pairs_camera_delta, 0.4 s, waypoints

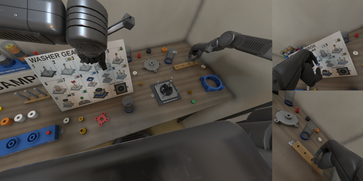R 374 -213 688, -1 49 87, -50 -76 42, 0, tips 15 37 124, 16 57 125, 6 44 70, -10 40 62, -21 39 56. L -138 -100 404, 0 49 87, 60 70 -39, 6, tips 17 -32 106, 18 -62 108, 6 -44 75, -10 -40 66, -22 -39 59. Base. Head -12 59. Camera 566, 0 -49 -87

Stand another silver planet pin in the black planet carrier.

R: position x=-36 y=+32 z=-44 rotation rx=+0.1 ry=-12.7 rz=-22.5 grip=+1 thumb thumb_x=+1 thumb_y=+3 thumb_z=-1 index index_x=+0 index_y=-3 index_z=-1 middle middle_x=+0 middle_y=+0 middle_z=+1 ring ring_x=+0 ring_y=+0 ring_z=+1 little little_x=+0 little_y=+0 little_z=+1 | L: position x=-1 y=+0 z=+0 grip=-1 thumb thumb_x=+0 thumb_y=+0 thumb_z=+0 index index_x=+0 index_y=+0 index_z=+0 middle middle_x=+0 middle_y=+0 middle_z=+0 ring ring_x=+0 ring_y=+0 ring_z=+0 little little_x=+1 little_y=+0 little_z=+0 | base forward=-1 left=+0 turn_left=+0.0 | head pan=+0.0 tilt=-0.3
